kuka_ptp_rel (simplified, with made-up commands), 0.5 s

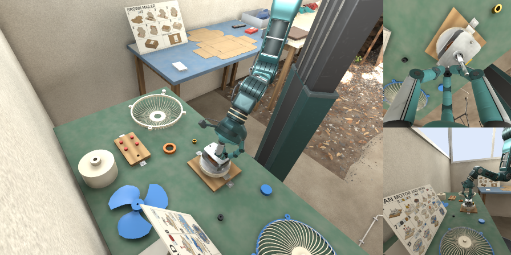R joints -68 -2 113 -11 -73 -163, 229 316 909, -1 0 -100, -63 -78 0, 13, tips 0 -14 152, 13 7 152, -14 8 152. Torso joints 786. Base. Camera 342 790 1479, 2 -72 -69, -100 -7 5

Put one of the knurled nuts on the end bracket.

PTP_REL {A1 0.02, A2 -0.35, A3 -1.99, A4 -0.14, A5 2.30, A6 0.46}
GRIP(0.4)
